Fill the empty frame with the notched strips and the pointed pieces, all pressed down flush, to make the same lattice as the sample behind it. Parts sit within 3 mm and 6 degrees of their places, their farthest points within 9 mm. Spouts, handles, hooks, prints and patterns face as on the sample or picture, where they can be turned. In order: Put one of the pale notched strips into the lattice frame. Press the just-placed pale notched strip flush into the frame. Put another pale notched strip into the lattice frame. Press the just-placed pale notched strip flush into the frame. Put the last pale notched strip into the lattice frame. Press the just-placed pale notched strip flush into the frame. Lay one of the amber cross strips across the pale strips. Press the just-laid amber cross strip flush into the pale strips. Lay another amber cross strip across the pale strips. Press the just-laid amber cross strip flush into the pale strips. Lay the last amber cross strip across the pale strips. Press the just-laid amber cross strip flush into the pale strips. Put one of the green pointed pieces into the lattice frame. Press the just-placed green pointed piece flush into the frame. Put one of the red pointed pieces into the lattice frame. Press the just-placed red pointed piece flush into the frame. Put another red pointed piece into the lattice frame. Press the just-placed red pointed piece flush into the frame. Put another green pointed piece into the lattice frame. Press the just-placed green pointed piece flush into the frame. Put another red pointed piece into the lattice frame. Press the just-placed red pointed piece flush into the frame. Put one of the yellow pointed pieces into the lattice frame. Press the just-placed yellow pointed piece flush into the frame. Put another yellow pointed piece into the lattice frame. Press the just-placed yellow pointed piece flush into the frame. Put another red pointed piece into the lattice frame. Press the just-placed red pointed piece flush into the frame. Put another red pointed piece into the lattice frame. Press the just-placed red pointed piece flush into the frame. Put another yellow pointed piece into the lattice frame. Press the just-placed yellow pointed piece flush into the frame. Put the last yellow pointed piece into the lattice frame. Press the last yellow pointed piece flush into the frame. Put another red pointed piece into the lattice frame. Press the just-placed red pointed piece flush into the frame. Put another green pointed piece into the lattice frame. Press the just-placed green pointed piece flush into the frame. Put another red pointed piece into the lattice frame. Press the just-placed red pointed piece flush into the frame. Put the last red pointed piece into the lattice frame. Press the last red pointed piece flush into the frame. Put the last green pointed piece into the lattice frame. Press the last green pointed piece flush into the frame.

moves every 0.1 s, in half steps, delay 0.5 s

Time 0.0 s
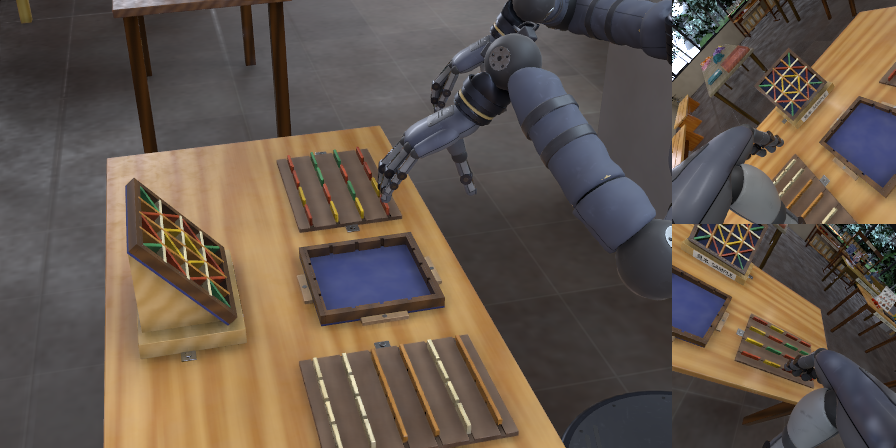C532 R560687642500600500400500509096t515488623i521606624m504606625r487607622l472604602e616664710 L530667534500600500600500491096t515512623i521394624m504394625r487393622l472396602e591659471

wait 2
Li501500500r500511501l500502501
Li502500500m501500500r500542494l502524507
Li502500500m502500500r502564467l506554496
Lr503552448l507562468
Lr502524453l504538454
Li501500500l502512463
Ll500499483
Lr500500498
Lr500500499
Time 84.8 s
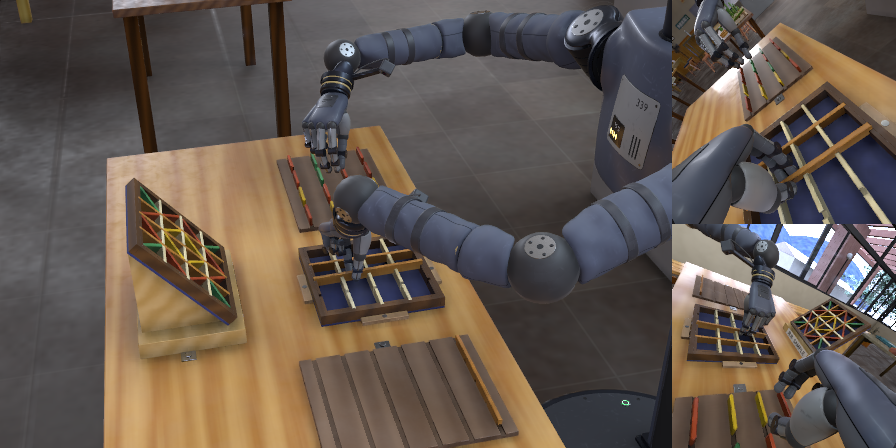C532 R498713639506594466458472414023t515528624i524566625m506567625r490540566l478539559e575675706 L504729574501600497519497402003t514463625i524445625m507445626r490458558l478459552e565680499

L538484505502494500500i500499500r500501506l500501503
L565492510504490502500r500500504l500500502
L551498508r500499503l500500502
L518500504502498500500r500500502
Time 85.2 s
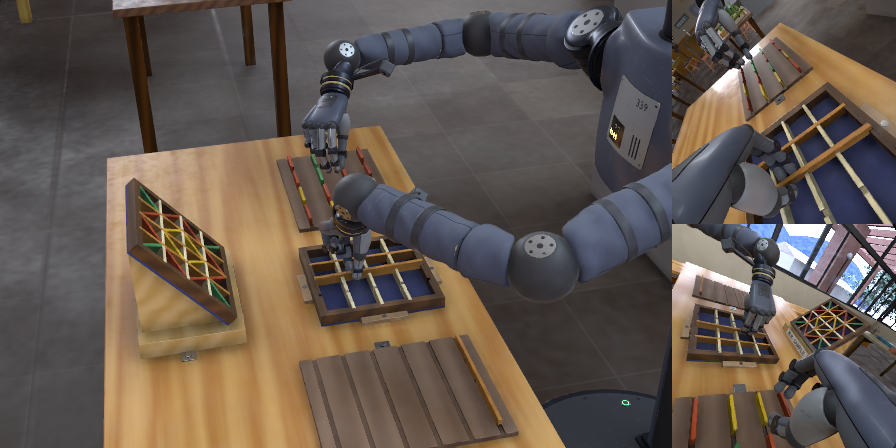C532 R497713639506594466458472414023t515528624i524566625m506567625r490540566l478539559e575675706 L504728573501600497519497402011t514467625i524441626m507441626r490458558l478459552e565680499

L500500502r500500502l500500502
hold
Lt500494500i500505500m500505500l501501502
L500498500t500493500i500506500m500506500
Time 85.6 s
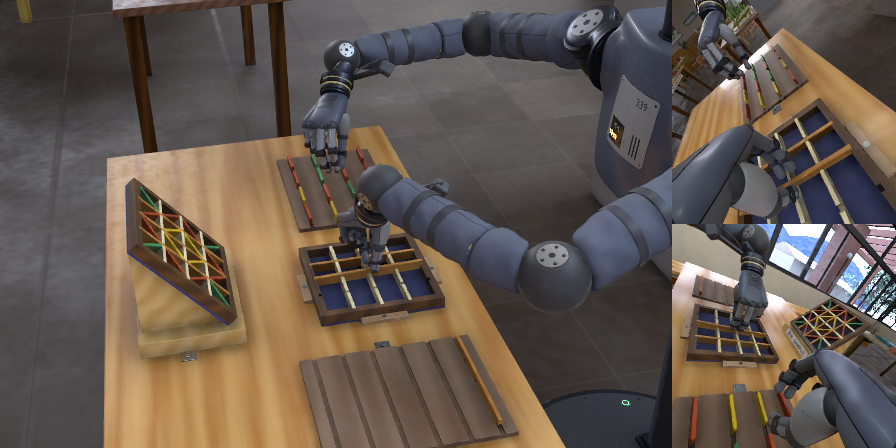C532 R498713639506594466458472414023t515528624i524566625m506567625r490540566l478539559e575675706 L513725575500600499524499403014t515467625i524439626m507439626r490460564l478460556e567680493

L498498502502500498500t500493499i500506499m500506499
L498502502t500493499i500506499m500507499
L500506502t500495499i500502500m499502499
L500508500t501488496i499505499m499505498r500500498l500500498e500496498
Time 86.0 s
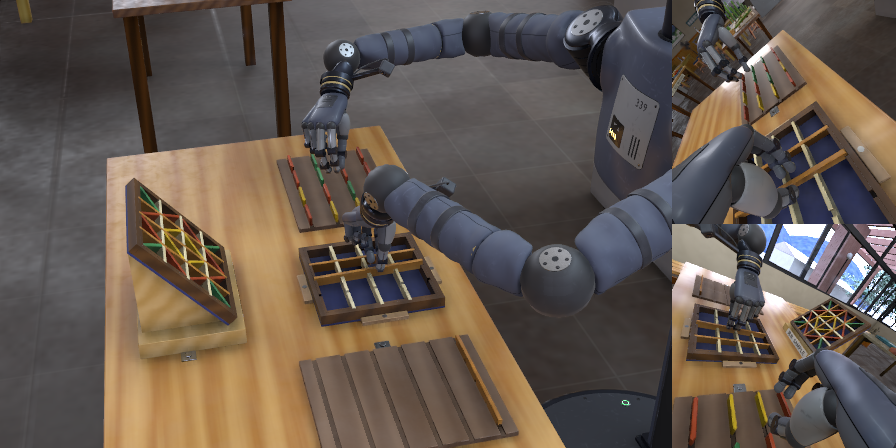C532 R497713639507594466458472414023t515528624i524566625m506567625r490540566l478539559e575675706 L514725575500600499525499403013t515467625i524439626m507439626r490460566l478460558e568680491

L502512500t502478491i497510496m499509495r500500497
L500516500t504473487i497513494m499513493l501500497
L500524500t503479490i497510495m499510494r500500497l501499497
L500528500t502485493i498507497m499508496r500500497
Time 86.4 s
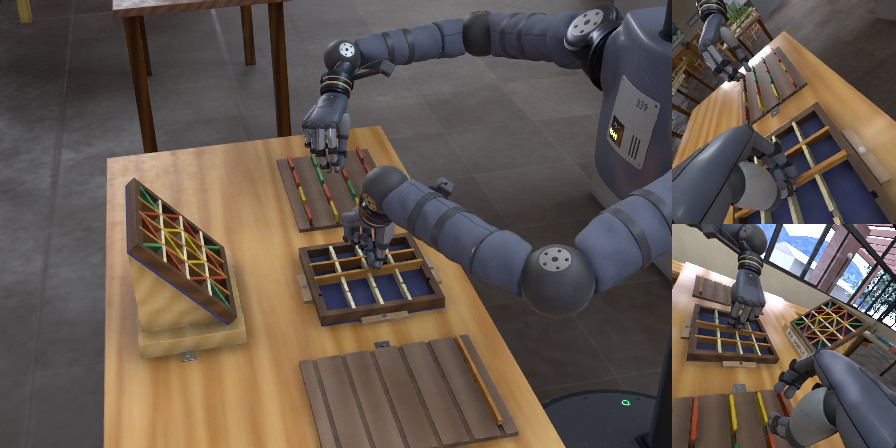C532 R497713639506594466458472414023t515528624i524566625m506567625r490540566l478539559e575675706 L513725575501600500525500403000t515459624i524447625m507447625r490460566l479461560e568680492

L500526500t501491497i498503499m499505498r500500497l500500498
L500526498t501496499i500501500m500503499r500499498l500499498
Lr500499500l500499500
Ll500500501
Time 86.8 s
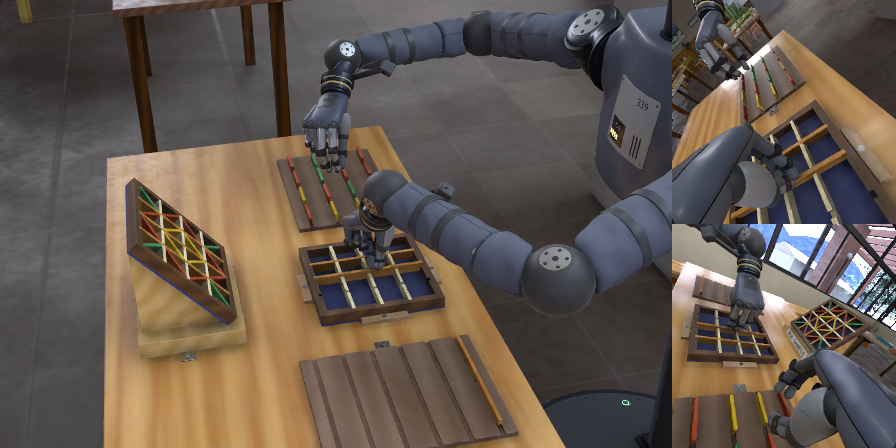C532 R498712639506594466458472414023t515528624i524566625m506567625r490540566l478539559e575675706 L513728576500600500525500403000t515454623i524450624m507447625r490460563l479461556e568681492

Lt501495498i499503499
L500524498
L500512500t501500499i499499499m499499499r499500502l500500501
L498500500500498500500t500510501i500492500m500492500r500501503l500500502
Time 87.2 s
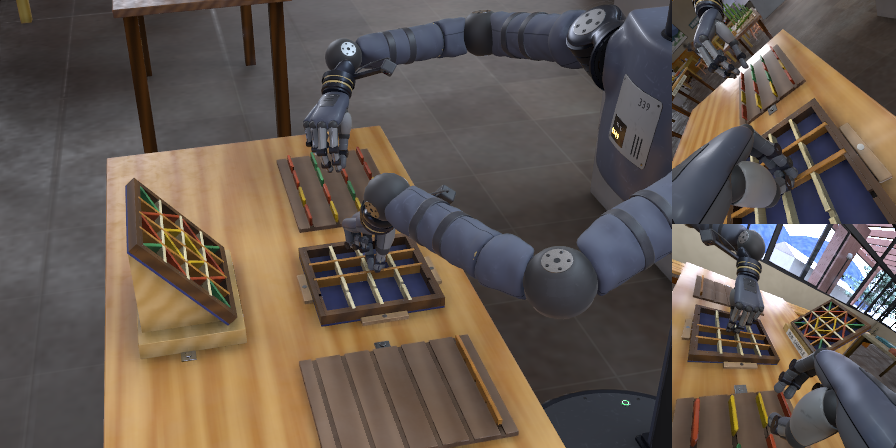C532 R498712639506594467458472414023t515528624i524566625m506567625r490540566l478539559e575675706 L513728576499600501525501403000t515455623i524448625m507447625r490460560l479460554e569681492

L498486500t500517501i500489500m500488500r500502503l500500503
L500472496500494500500t500518501i501490500m500487501r500501503l500500502
L510464481500482500500t500511501i500493501l500500502
L517466463500472500500i500496500
L525478448500466500500t500501500m500500501r500499501
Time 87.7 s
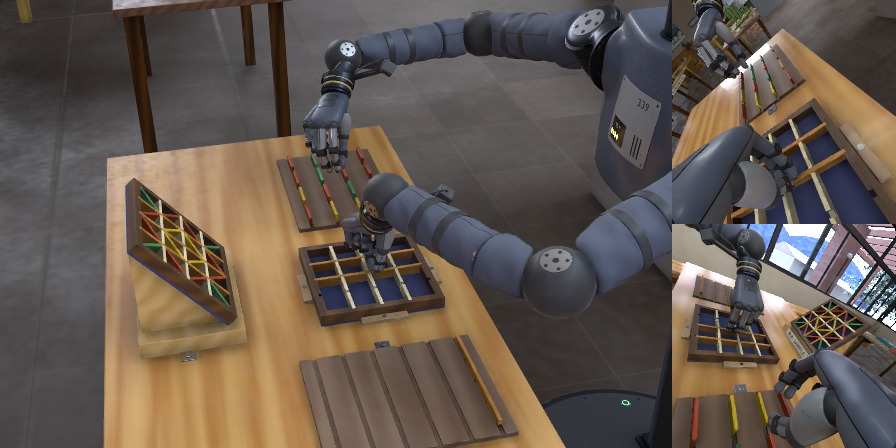C532 R498713639506594466458472414023t515528624i524566625m506567625r490540566l478539559e575675706 L513728576500600500525500403000t515455623i523447625m506447624r490459562l478460556e568681492

L527490438500464500500m500501500l501501501
L530498436500464498500e546492438
L530500436500464498500e547490442
L530500436500464500500
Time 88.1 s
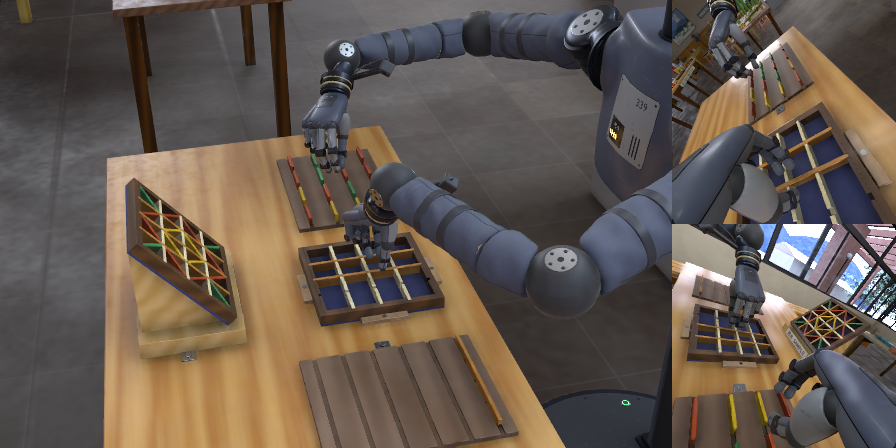C532 R497713639506594466458472414023t515528624i524566625m506567625r490540566l478539559e575675706 L514722573499600500534500406024t515473624i524435626m506433625r490460565l478460559e569679489

L530500436500464500500
L530500436500464498500
L528498436500464498500
L528500436498464500500
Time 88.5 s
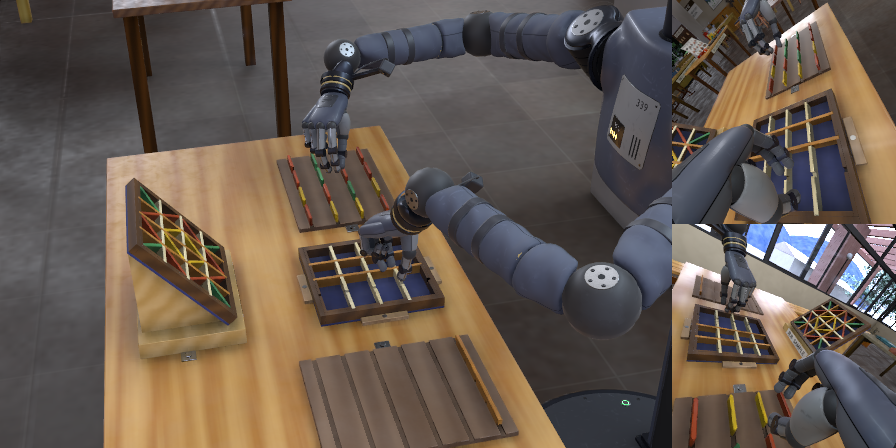C532 R498713639506594466458472414023t515528624i524566625m506567625r490540566l478539559e575675706 L521720558500600500561501421024t515473624i524434625m506434625r490460566l479461560e581676472

L530500436498464500500
L530500436500464498500
L530500436500464498500
L530498436498464500500
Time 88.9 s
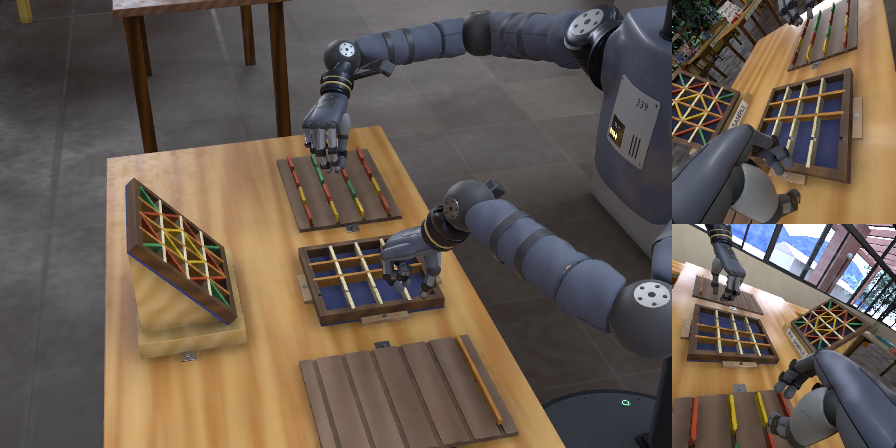C532 R498713639506594466458472414023t515528624i524566625m506567625r490540566l478539559e575675706 L527720545500600501579501438024t515473624i524434625m506434625r490460566l479461560e589676464

L530500436498464500500e550484474
L528500436500464500500e550484478
L528498436500464500500e550482480
L530500436500464498500
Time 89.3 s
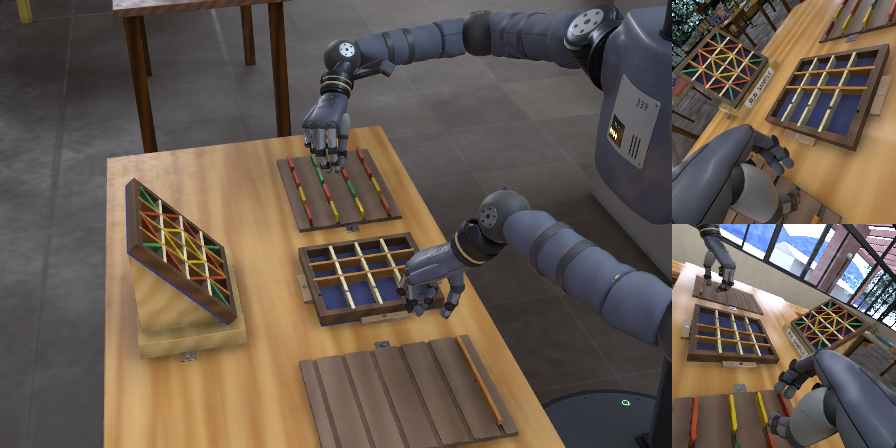C532 R498713639507594466458472414023t515528624i524566625m506567625r490540566l478539559e575675706 L534720529500600501594500466024t515473624i524434625m506434625r490460566l479461560e604675455

L530500436498464498500
L527504440498466500500
L525510446500470500500
L515520465500480500500
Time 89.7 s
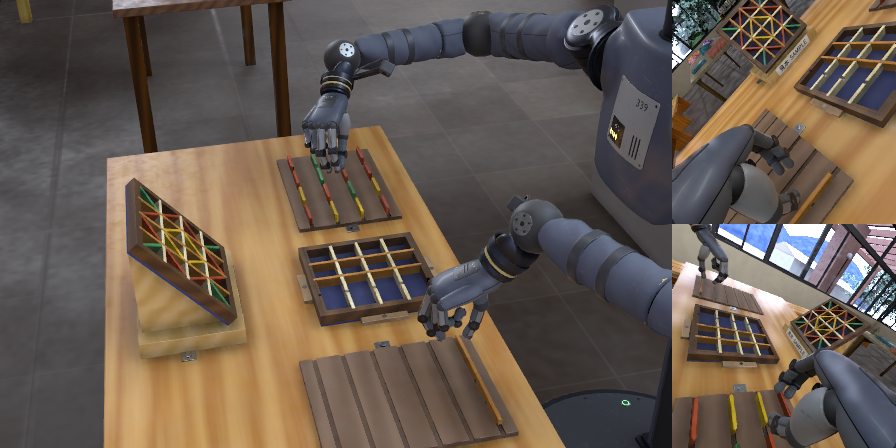C532 R498713639507594466458472414023t515528624i524566625m506567625r490540566l478539559e575675706 L541720515500600500600500493024t515473624i524434625m506434625r490460566l479461560e616671449

L507526485498490498500
L500518496498496498500
hold
hold
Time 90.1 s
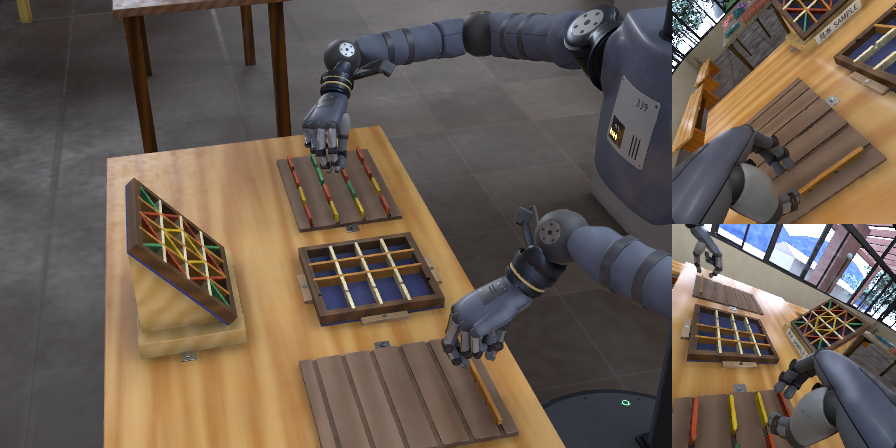C532 R498713639506594466458472414023t515528624i524566625m506567625r490540566l478539559e575675706 L546720503500600500599500517024t515473624i524434625m506434625r490460566l479461560e624669447

hold
L500516500502500502500t500496500i500504500m500505500
L500532502
L500532500i500504500m500505500
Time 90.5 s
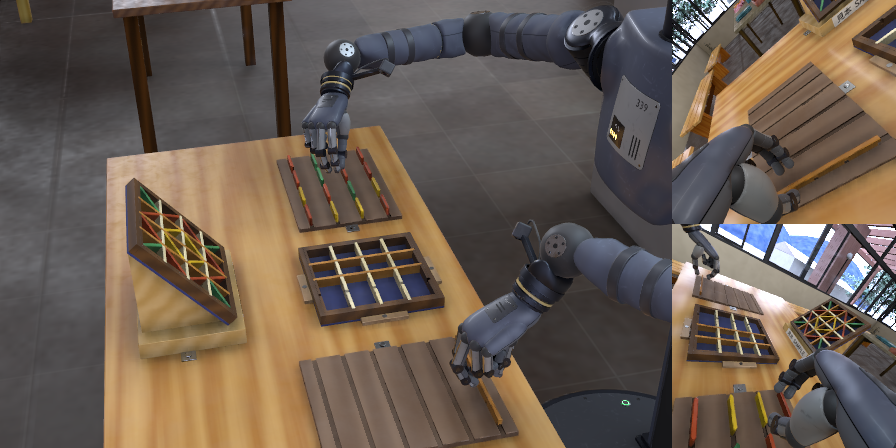C532 R497713639507594466458472414023t515528624i524566625m506567625r490540566l478539559e575675706 L548724499501600500597499524024t515473624i524434625m506434625r490460566l479461560e627669447

L500522500t500497500i500504500m500505500
L500512500t500497500i500504500m500505500
Lt500497500i500504500m500505500
Lt500496500i500504500m500505500
